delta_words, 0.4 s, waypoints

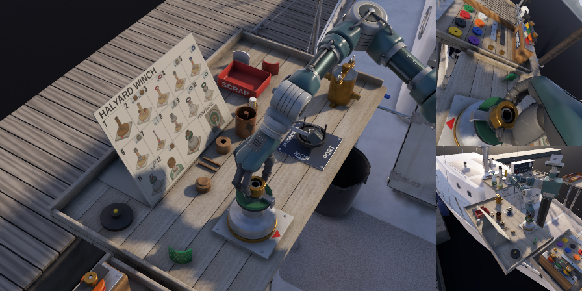R 97 931 797, 1 100 -1, -80 0 -61, 40, tips 15 17 125, 24 72 126, 6 72 125, -10 43 56, -22 42 51. Base. Camera 1094, 1 71 71, 100 -1 0

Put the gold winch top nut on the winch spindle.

R right 1 away 1 tipaway 1 cw 41 tipright 1 close 15t503521496i498488498m500490497r500500500l501500500 B500500500
